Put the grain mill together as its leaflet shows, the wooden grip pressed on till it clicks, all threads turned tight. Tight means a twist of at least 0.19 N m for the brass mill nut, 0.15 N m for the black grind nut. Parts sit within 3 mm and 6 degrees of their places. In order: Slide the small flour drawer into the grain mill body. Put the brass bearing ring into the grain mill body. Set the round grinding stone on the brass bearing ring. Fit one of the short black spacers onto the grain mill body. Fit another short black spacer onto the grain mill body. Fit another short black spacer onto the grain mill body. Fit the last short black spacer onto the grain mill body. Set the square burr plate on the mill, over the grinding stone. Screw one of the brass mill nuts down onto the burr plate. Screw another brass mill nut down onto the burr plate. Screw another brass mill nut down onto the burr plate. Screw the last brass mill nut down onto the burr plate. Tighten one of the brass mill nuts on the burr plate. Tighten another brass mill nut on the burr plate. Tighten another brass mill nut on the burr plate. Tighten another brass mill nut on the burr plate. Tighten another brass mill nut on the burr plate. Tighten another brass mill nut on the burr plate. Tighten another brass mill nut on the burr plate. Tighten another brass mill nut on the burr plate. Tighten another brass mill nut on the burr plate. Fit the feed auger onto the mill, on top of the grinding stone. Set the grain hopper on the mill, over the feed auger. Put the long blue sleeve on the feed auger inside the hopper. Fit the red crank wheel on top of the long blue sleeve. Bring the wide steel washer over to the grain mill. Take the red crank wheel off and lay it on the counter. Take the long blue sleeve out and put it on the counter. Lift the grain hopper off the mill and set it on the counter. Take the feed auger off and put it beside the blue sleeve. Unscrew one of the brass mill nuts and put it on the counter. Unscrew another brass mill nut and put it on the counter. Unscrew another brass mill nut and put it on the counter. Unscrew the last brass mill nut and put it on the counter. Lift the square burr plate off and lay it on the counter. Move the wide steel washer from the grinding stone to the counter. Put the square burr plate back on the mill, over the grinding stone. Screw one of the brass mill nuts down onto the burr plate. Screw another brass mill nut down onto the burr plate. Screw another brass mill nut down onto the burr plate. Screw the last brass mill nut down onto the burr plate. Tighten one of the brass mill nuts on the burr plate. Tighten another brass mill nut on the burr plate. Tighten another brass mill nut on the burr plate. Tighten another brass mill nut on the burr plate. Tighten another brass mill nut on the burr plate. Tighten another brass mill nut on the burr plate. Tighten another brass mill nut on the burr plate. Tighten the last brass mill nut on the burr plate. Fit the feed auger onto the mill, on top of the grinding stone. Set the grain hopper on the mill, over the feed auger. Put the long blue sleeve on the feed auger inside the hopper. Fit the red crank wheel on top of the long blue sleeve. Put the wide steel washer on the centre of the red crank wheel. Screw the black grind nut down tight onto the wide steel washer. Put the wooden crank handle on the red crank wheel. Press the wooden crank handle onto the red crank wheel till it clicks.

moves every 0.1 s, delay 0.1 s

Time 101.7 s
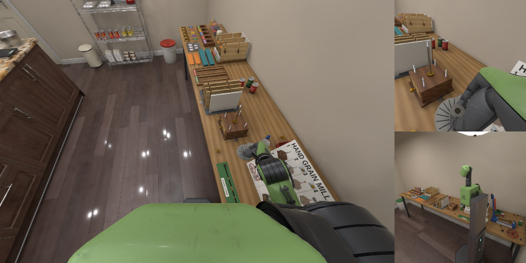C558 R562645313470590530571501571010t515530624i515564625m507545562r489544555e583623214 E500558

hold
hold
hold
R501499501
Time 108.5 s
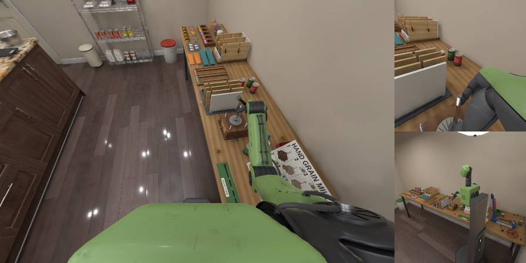C558 R567648382471591530571500570021t515522624i515572625m507543570r490540562e563624277 E500558

R492445498501500500500
R485446496504498500500
R480448493505496500500
R477449489506495500500
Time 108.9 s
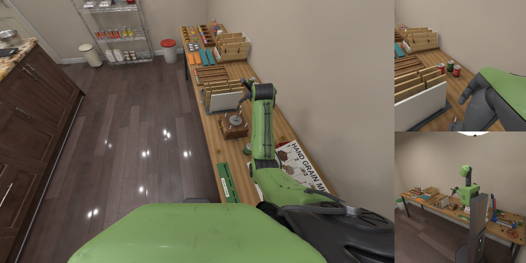C558 R563622380470589534571497571021t515521624i515572625m507543574r490540566e562620284 E500558

R476450486507494499500
R476452483507494499500
R478453480507494499500
R478455476508494499500
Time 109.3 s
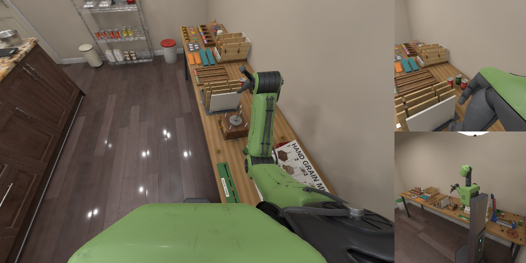C558 R555603375469586539566490575021t515521624i515572625m507543574r490540566e559619287 E500558

R479456472508494499500
R480458468508494499500
R481460466508494499500
R483466466508494499500
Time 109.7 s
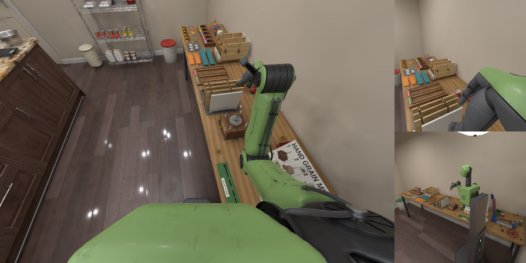C558 R546584364466582547559480578021t515521624i515572625m507543574r490540566e554617290 E500558

R486473469507495499500
R492485481
R497494494501499500500
hold
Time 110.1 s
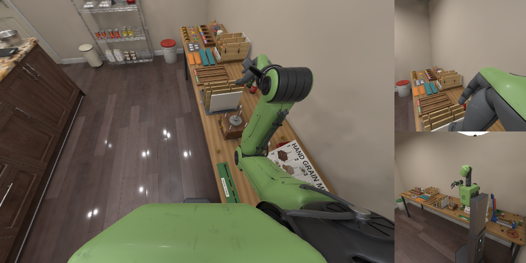C558 R541572352465578552554471579021t515521624i515572625m507543574r490540566e550615294 E500558

hold
hold
hold
B497500500
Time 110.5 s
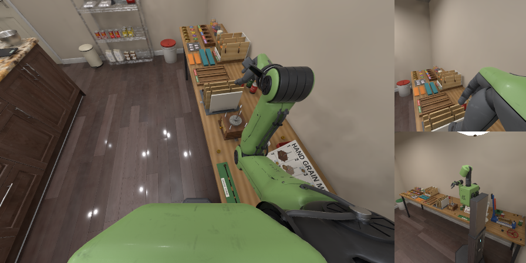C558 R541572352464578552554471579021t515521624i515572625m507543574r490540566e550615293 E500558

B489500500
B477500501
B465500505
B454499510
